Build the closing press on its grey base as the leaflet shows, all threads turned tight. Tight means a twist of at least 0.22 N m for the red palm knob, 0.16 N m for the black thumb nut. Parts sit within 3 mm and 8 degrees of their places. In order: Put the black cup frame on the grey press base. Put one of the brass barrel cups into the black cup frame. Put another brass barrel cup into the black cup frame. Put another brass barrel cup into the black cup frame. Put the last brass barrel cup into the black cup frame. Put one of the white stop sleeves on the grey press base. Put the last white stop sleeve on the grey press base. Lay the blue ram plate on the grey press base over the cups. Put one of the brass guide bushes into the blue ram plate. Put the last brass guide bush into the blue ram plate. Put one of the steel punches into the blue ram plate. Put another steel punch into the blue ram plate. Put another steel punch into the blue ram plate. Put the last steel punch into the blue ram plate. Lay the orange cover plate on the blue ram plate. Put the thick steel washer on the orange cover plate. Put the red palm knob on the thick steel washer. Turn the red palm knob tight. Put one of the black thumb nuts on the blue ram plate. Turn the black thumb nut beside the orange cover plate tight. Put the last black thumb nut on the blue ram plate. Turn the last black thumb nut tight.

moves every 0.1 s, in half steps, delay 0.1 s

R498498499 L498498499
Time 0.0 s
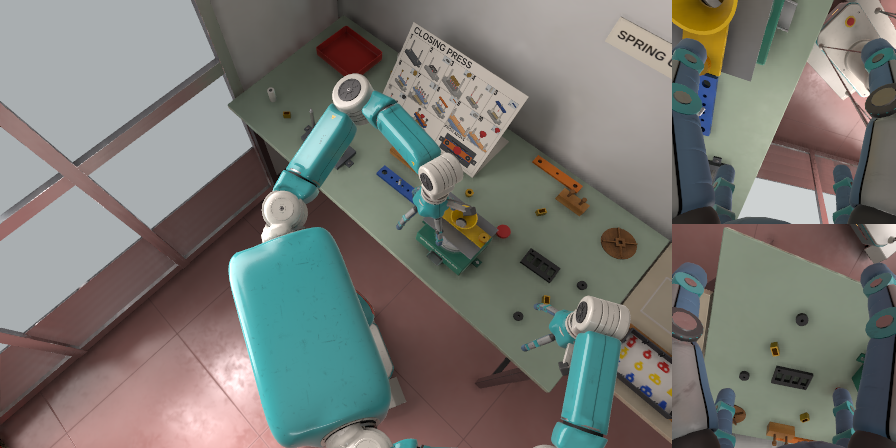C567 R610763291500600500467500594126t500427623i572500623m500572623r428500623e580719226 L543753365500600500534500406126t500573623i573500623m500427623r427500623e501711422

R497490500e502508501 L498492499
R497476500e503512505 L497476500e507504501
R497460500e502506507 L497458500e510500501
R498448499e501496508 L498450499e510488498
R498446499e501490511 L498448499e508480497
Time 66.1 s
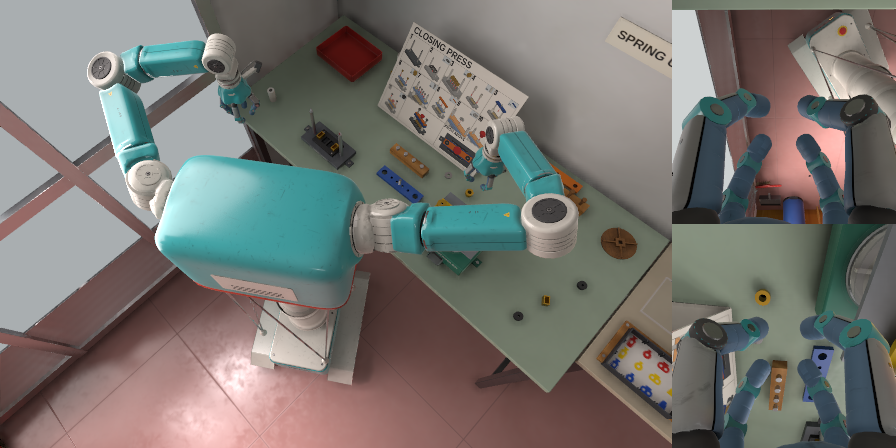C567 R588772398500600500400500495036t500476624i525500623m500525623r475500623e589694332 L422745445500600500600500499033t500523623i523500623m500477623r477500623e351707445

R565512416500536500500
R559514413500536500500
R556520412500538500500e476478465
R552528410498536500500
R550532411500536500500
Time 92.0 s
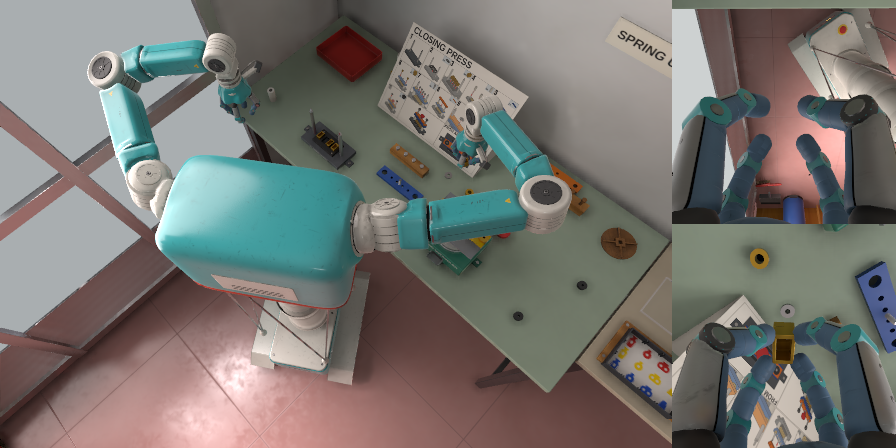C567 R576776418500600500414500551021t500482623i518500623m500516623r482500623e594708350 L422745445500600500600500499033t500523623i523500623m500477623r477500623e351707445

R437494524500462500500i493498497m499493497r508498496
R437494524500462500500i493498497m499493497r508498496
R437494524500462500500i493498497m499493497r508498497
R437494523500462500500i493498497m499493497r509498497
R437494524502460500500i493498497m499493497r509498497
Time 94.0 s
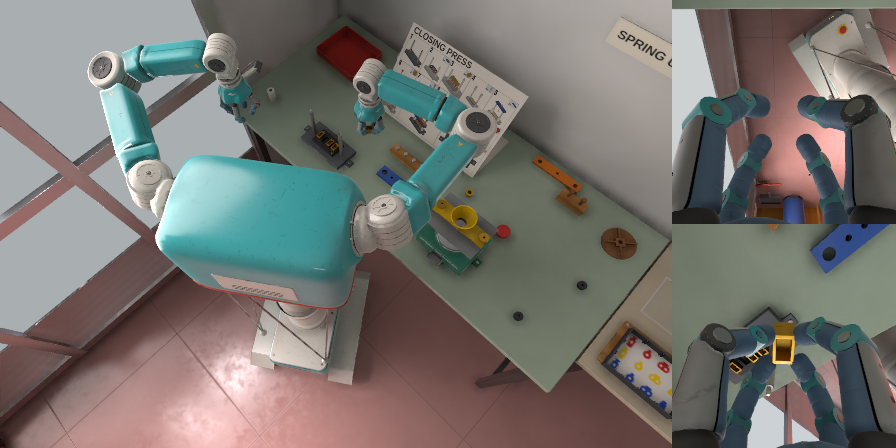C567 R508773447500600501439500421021t500483623i518500623m500517623r482500623e568724406 L422745445500600500600500499033t500523623i523500623m500477623r477500623e351707445

R437494524500462500500i493498497m499493497r509498496
R437494524502462500500i493498496m499493497r509498496
R437494524502462500500i493498497m499493498r509498497
R437494523500462500500i493498497m499493497r508498497
R439496522500462500500i493498497m499493497r509498496
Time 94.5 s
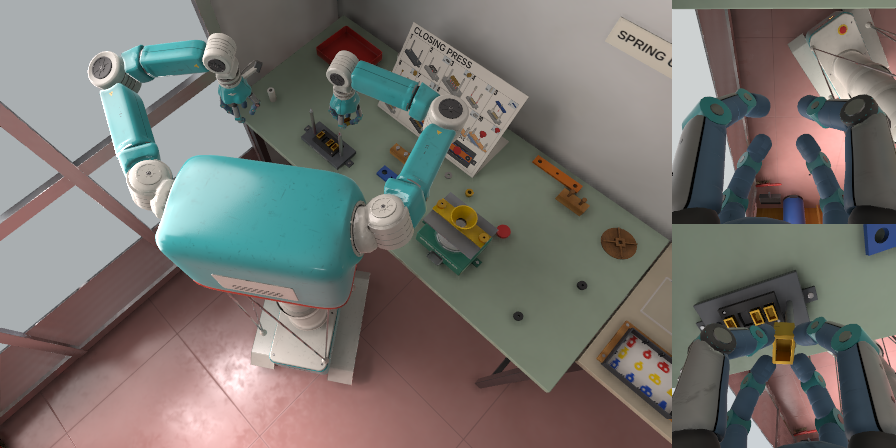C567 R491772454500600501471501404021t500483623i518500622m500517623r482500623e553724416 L422745445500600500600500499033t500523623i523500623m500477623r477500623e351707445

R443500524502462500500i493498497m499493497r509498496
R453510524500464502500i493498497m499494497r509498496
R470532529490476512500i493498497m499494497r508498496
R487552533481490521500i493498497m499494497r508498496
R496566527481498521500i493498497m499494497r508498496
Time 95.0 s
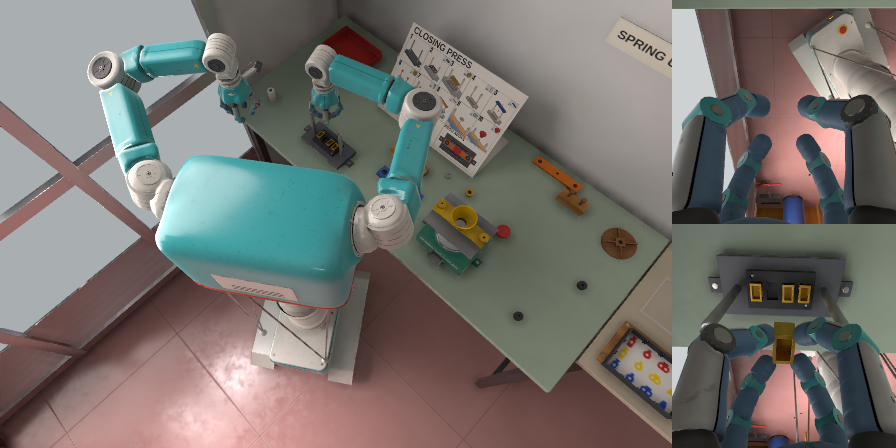C567 R478775461497600497503498400021t500483623i518500622m500517623r482500623e539726421 L422745445500600500600500499033t500523623i523500623m500477623r477500623e351707445

R498570514486500516500i493498497m499494497r509498496
R496566503i493498497m499494497r509498496e491536495
R493562495i493498497m499494497r508498496e493528495
R492560491i493498497m499494497r508498496
R492556491500502500500i493498497m499494498r508498497
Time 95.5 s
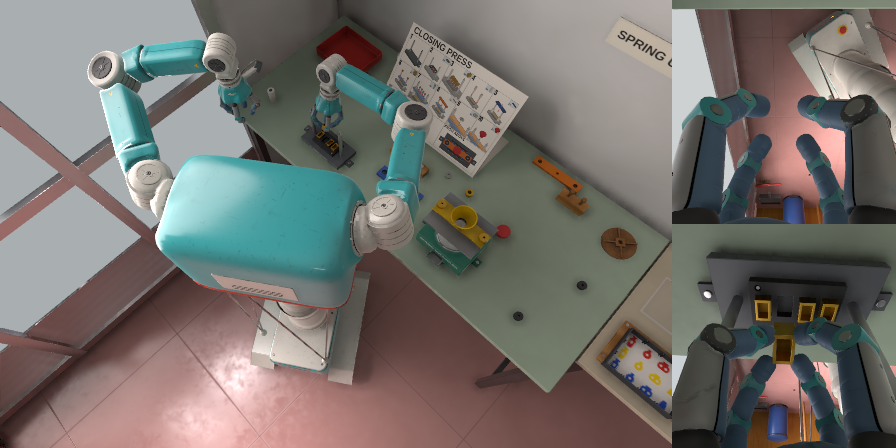C567 R477794464485598487505487401021t500483623i518500622m500517623r482500622e536737420 L422745445500600500600500499033t500523623i523500623m500477623r477500623e351707445

R495532493i493498497m499494498r508498497
R497508496i493498497m499494498r509498497
Ri493498497m499494497r509498496
Ri493498497m499494497r509498496
R500498498i493498497m499494497r509498496
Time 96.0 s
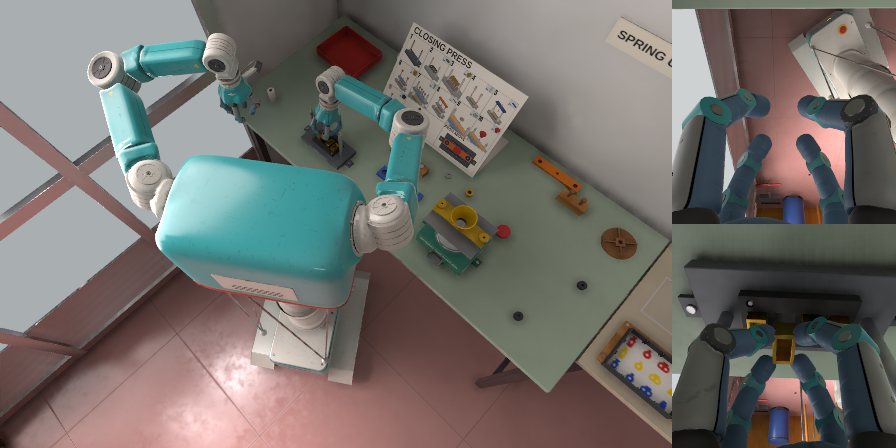C567 R475802463485598487504487401021t500483623i518500622m500517623r482500623e535741420 L422745445500600500600500499033t500523623i523500623m500477623r477500623e351707445

R497508496500498498500i493498497m499494498r508498496
R497516496499498496500i493498497m499494498r508498496
R497512496i493498497m499494498r508498496
Ri493498497m499494497r509498496
Ri493498497m499494497r509498496
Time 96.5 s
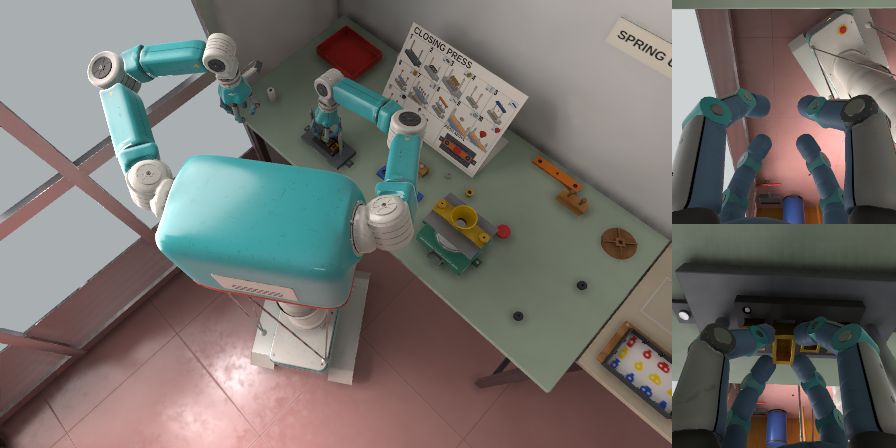C567 R475805463487598486505487401021t500483623i518500622m500517623r482500622e533742420 L422745445500600500600500499033t500523623i523500623m500477623r477500623e351707445

Ri493498497m499494498r508498497
Ri493498497m499494498r508498497
Ri493498497m499494498r508498497
R500498498i493498497m499494498r509498496
R500500498i493498497m499494498r509498496
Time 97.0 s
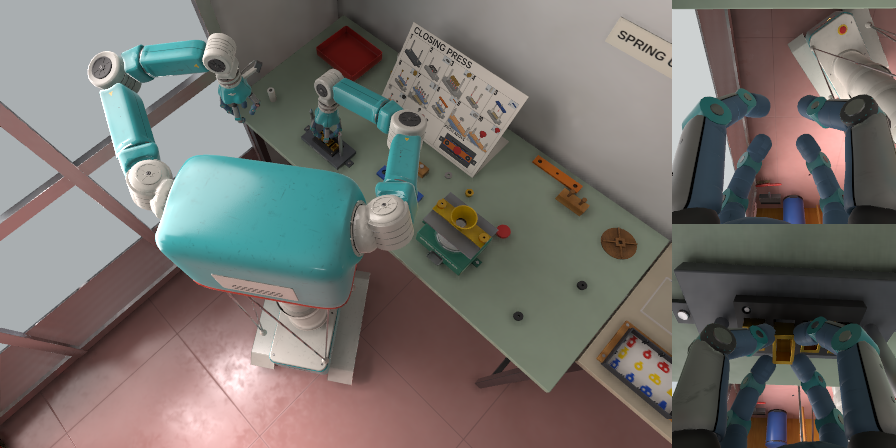C567 R475805463487598486505487401021t500483623i518500622m500517623r482500622e533742420 L422745445500600500600500499033t500523623i523500623m500477623r477500623e351707445

Ri493498497m499494497r509498496
R500500500i493498497m499494497r509498496
R502500500i493498497m499494497r509498496
Ri493498497m499494498r509498497
Ri493498497m499494498r509498497
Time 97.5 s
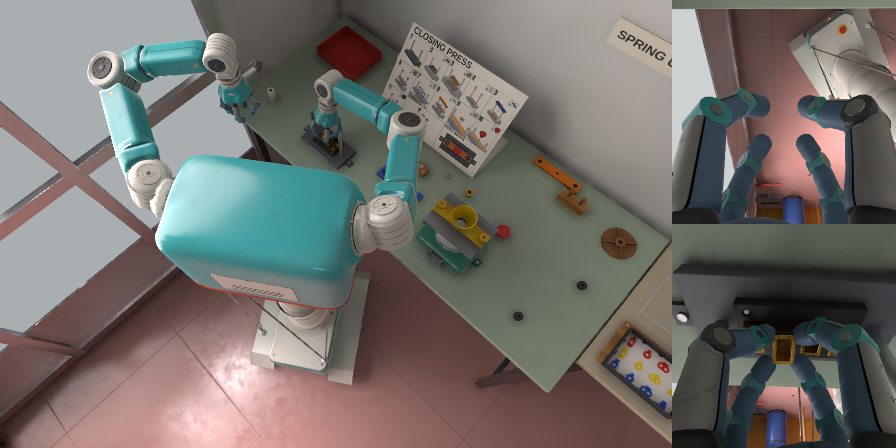C567 R475805463486598486505487401021t500483623i518500622m500517623r482500622e533743420 L422745445500600500600500499033t500523623i523500623m500477623r477500623e351707445

Ri493498497m499494498r509498497
Ri493498497m499494498r509498496
Rt500504498i495498498m499495498r507498497
Rt500501499i498499499m500498499r502499499
Rt500499500i501500500m500501500r499500500
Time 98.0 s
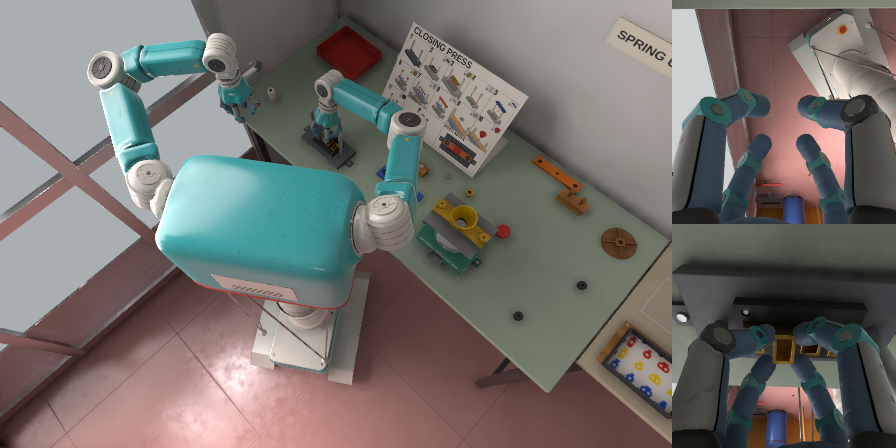C567 R475805463486598486505487401021t500483623i519500623m500517623r482500623e533743419 L422745445500600500600500499033t500523623i523500623m500477623r477500623e351707445

Rt500498500i502500500m500502500r498500500
Rt500497500i504500500m500504500r497500500
Rt500496500r497500500
Ri503500500
Rt500497501i501500500r499500500
